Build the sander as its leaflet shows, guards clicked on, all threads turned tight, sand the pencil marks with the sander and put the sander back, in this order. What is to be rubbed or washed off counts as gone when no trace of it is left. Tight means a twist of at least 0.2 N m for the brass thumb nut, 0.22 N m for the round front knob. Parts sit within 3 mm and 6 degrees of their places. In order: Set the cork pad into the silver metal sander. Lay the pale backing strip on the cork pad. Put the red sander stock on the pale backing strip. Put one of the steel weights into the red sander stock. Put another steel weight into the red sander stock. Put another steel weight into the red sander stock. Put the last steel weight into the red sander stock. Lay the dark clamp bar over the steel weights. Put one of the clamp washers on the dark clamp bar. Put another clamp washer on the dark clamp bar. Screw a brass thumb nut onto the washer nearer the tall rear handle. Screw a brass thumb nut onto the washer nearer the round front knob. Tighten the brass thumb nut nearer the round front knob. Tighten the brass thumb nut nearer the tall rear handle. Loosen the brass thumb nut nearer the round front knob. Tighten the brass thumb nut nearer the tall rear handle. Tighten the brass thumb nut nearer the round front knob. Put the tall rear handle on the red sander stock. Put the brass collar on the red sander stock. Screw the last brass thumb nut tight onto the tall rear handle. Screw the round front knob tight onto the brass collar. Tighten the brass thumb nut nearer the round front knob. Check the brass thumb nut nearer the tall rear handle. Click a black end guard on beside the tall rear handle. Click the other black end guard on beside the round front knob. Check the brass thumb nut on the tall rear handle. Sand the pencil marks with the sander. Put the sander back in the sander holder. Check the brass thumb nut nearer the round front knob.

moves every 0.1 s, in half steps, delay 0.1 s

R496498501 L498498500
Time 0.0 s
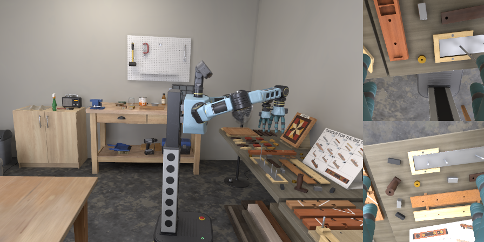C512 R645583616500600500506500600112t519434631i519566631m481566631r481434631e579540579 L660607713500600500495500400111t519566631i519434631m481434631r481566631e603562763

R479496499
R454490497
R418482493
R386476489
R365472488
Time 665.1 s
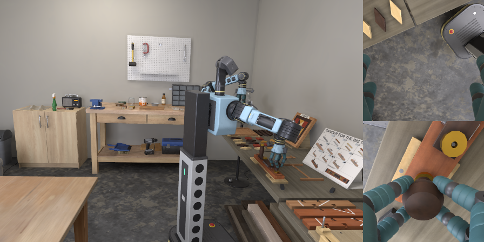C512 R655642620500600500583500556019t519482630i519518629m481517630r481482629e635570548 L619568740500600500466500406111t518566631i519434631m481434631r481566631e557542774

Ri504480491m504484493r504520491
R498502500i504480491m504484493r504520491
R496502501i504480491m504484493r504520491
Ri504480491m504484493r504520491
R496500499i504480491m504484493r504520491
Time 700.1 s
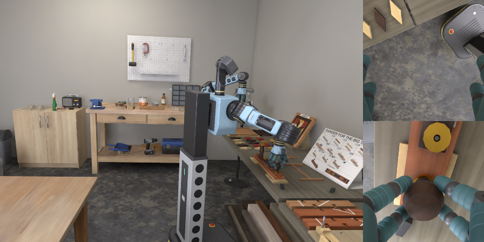C512 R655644620500600500599500513020t519482630i519518630m481520630r481480631e634574548 L619568740500600500466500406111t518566631i519434631m481434631r481566631e557542774

R498498499500608498500t500513495m500479492r500522491
R498498499500608498500i500480492m500480492
R498498499500608498500
R498496499502608500500
R498496499502608500500
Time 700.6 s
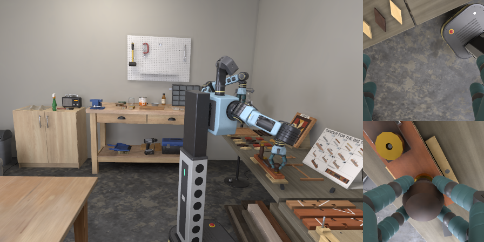C512 R655644620500600499582499443018t519483629i519517630m481519630r481481630e633575548 L619568740500600500466500406111t518566631i519434631m481434631r481566631e557542774

R498498499502608500500
R496498501500608500500
R496498501500608500500
R496498501500608500500e502498501
R496498501500608498500
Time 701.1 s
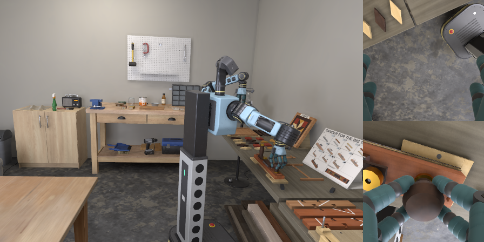C512 R655644620500600500522500402018t519483629i519517630m481519630r481481630e633575548 L619568739500600500466500406111t518566631i519434631m481434631r481566631e557542774

R496498501500608498500
R496496501500608500500
R496498501500608500500
R496498501500610500500
R496498501500610498500
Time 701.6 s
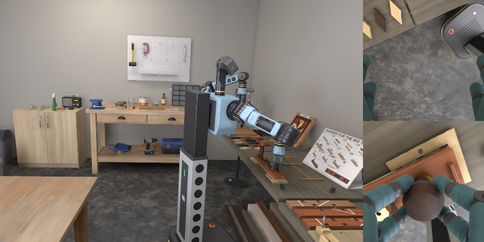C512 R655644620500600500450500413018t519483629i519517630m481519630r481481630e633576548 L619568739500600500466500406111t518566631i519434631m481434631r481566631e557542774

R496498501500608498500
R498498500500608500500
R498498500500608500500
R498498500500608500500
R498498500500608498500
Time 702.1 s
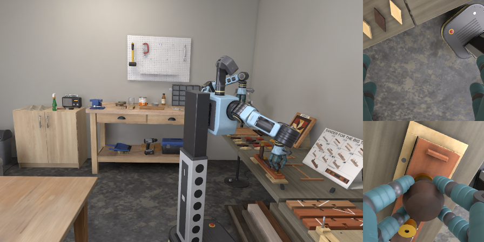C512 R655644620500600500404500470018t519483629i519517630m481519630r481481630e632577548 L619568739500600500466500406111t518566631i519434631m481434631r481566631e557542774

R498496500500608498500
R498496500500608500500
R499496502500608500500e502502501
R499496502500608500500
R498496500500608498500
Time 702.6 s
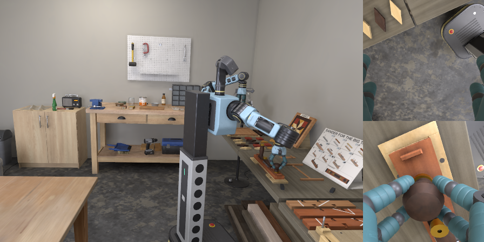C512 R655644620500600500410500543018t519483629i519517630m481519630r481481630e632578548 L619568739500600500466500406111t518566631i519434631m481434631r481566631e557542774

R498496500500608498500
R498496500500608500500
R498496500500608500500
R498496500500610500500
R500496500500604500500
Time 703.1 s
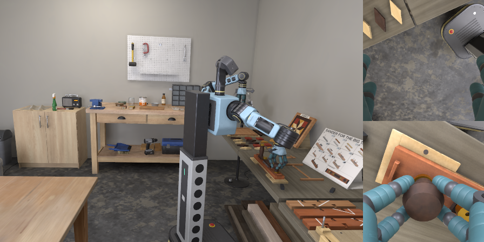C512 R655644620500600500462500593018t519483629i519517630m481519630r481481630e631579548 L619568739500600500466500406111t518566631i519434631m481434631r481566631e557542774

R500496500500576500500
Rt499511496i501480491m501480492r501521491
hold
hold
R498496500
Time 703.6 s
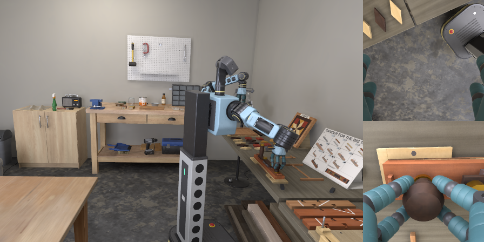C512 R655644620500600500495500600018t519482630i519517630m481519630r481481630e631579548 L619568740500600500466500406111t518566631i519434631m481434631r481566631e557542774

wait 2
R498496500500488498500t499506498i501487495m501488496r501514495
R498496500500468498500t500503499i500494498m500494498r500506498
R498496500500428500500t500499500i500501500m500501500r500499500
R498496499500390500500t500498500i500503500m500503500r500498500
R498496499500362500500t500496500i500504500m500504500r500496500e504490501
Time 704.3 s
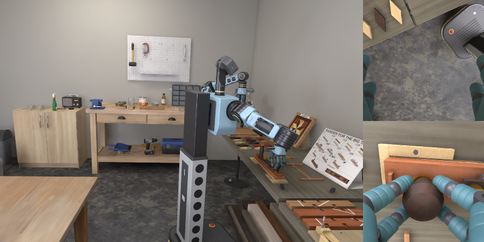C512 R655644620500600500473500596021t519481630i519519630m481520630r481479631e631579548 L619568739500600500466500406111t518566631i519434631m481434631r481566631e557542774

R498498499500348500500t500493500i500508500m500507500r500494500
R498498500498344500500t499492501i500509501m500508501r500493500
R498500500498342500500t499493501i500506501m500505501r500496500
R498500500500342500500t500497501
R498498499500342500500
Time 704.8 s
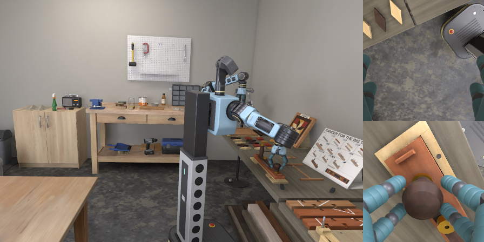C512 R655644620500600500403500526040t518472631i519528631m481528631r481472631e632578548 L619568740500600500466500406111t518566631i519434631m481434631r481566631e557542774

R498498499500342500500t500501500
R498498499500342500500e504492501
R498500500500342500500
R500498500500342500500
R498500499500342500500
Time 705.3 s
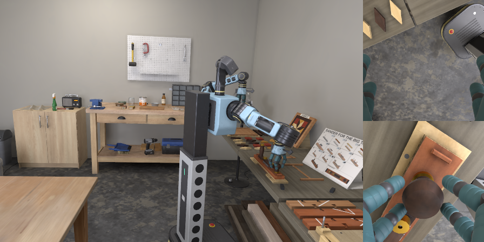C512 R655644620500600500432500427040t519472631i519528631m481528631r481472631e633576548 L619568740500600500466500406111t518566631i519434631m481434631r481566631e557542774

R498498499500342500500
R498500499500342500500
R498498500500342500500
R500498500500340500500e504492501
R498498499500340500500
